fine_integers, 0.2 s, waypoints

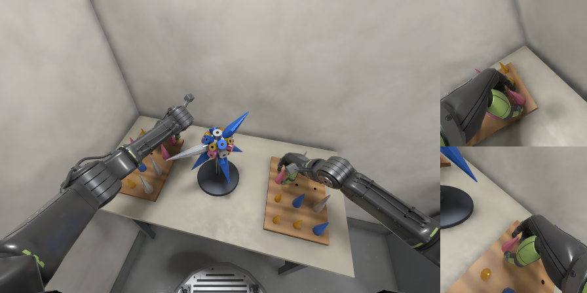R 451 -221 799, -2 24 -97, 100 7 0, 23, tips 15 21 124, 15 73 125, 6 43 74, -10 40 66, -22 39 60. L 631 200 801, 21 -7 -97, -32 -95 0, 22, tips 15 -21 124, 15 -73 126, 7 -43 74, -10 -40 66, -22 -40 59. Base. Head 0 52. Camera 99 -1 1418, 61 0 -79, 0 -100 0
45146,-22075,79928,-20194,-21589,-2379,2270,1520,2053,12411,1546,7322,12512,640,4325,7436,-968,3999,6639,-2158,3872,5992,63062,19964,80058,30435,-5033,3423,2208,1454,-2099,12443,1496,-7275,12576,650,-4341,7424,-1001,-4035,6592,-2188,-3957,5930,0,0,0,-8,9070

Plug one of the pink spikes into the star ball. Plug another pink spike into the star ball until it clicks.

45089,-22130,78214,-20227,-21620,-2289,1674,1520,2448,12410,1546,6928,12512,626,4343,7367,-973,4031,6593,-2139,3865,5992,63095,19930,78364,30428,-5031,3459,1358,1455,-2592,12443,1496,-6588,12575,647,-4351,7445,-1006,-4033,6573,-2168,-3959,5937,14,-4,-3,-33,9055
